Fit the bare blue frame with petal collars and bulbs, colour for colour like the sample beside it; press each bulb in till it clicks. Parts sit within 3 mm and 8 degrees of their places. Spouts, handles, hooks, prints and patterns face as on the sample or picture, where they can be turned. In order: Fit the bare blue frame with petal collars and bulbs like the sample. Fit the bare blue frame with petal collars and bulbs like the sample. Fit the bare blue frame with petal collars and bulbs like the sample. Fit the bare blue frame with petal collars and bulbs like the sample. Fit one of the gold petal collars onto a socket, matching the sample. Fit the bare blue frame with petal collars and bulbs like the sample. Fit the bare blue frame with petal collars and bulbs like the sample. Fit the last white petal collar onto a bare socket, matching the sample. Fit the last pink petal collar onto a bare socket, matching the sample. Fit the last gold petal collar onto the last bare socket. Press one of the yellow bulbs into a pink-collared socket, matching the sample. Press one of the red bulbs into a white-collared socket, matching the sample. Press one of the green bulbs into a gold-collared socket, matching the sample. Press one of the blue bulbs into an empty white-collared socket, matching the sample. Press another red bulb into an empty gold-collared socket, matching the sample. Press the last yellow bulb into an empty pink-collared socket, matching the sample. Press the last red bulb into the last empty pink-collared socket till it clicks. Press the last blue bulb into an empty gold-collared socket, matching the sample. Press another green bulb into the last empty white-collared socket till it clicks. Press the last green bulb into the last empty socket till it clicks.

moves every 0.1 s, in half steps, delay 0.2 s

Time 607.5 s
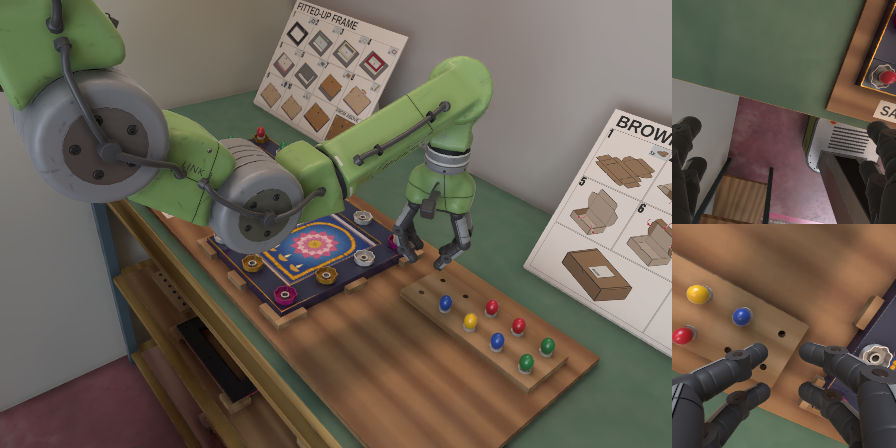C534 R543624408499600500407499536024t519480646i518520646m482520647r482480647e479575366 L379605508500600500580500439126t518574647i518426647m482426647r482574647e377563433

R514520480
R505512493
hold
hold
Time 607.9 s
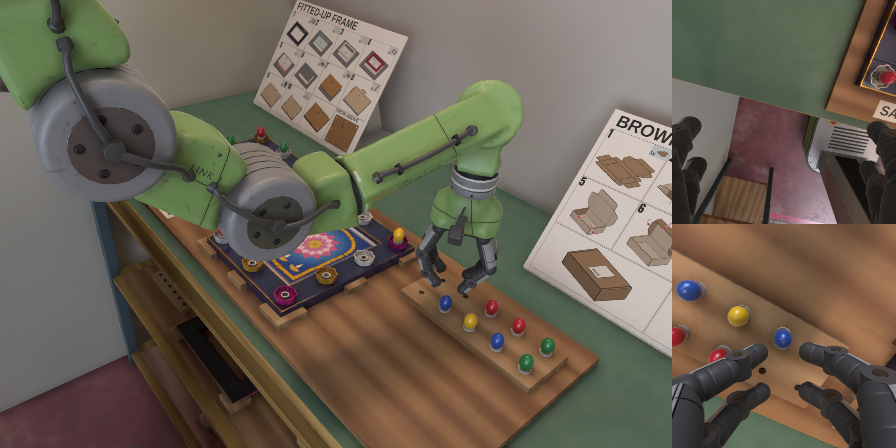C534 R547628402500600500407500536024t519480646i518520646m482520647r482480647e481575365 L379605508500600500580500439126t518574647i518426647m482426647r482574647e377563433

hold
hold
R498512498500502500500
R498526498
R500532498
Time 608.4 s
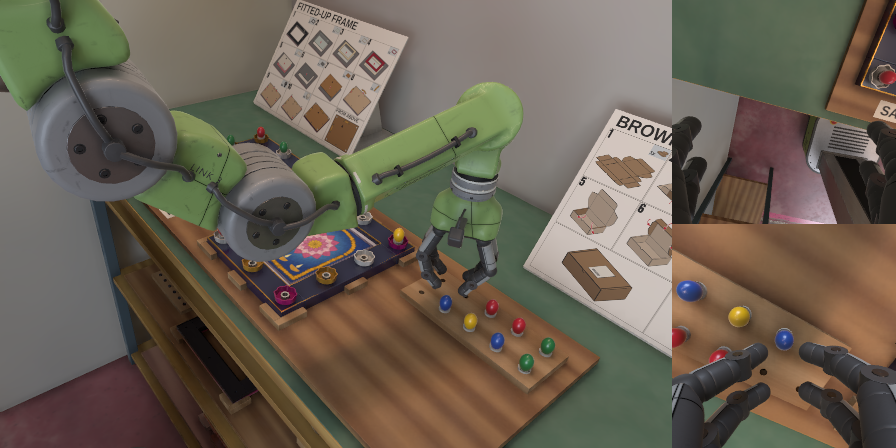C534 R547629402500600500407500537024t519480646i518520646m482520647r482480647e481575365 L379605508500600500580500439126t518574647i518426647m482426647r482574647e377563433

R500526498
R498516498
R498508498
hold
